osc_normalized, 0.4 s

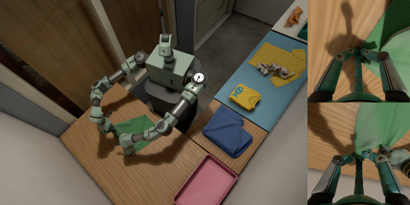R 549 -239 967, 0 0 -100, 42 91 0, 6, tips 0 -9 148, 11 7 147, -9 6 148. L 610 -73 798, 17 -5 -99, -71 -70 -8, 7, tips 0 14 146, 9 -3 148, -10 -7 148. Base. Camera 674 438 2204, -32 -35 -88, -50 85 -16

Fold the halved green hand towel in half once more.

[0.000, 0.000, 0.000, 0.000, 0.000, 0.000, 0.52, 0.000, 0.000, 0.000, 0.000, 0.000, 0.000, 0.000, 0.000, 0.000, 0.000, 0.000, 0.000, 0.000, 0.000, 0.000, 1.00, 0.000, -0.030, -0.015, -0.039, 0.019, -0.020, 0.021, 0.008, -0.020, 0.000, 0.000, 0.000]
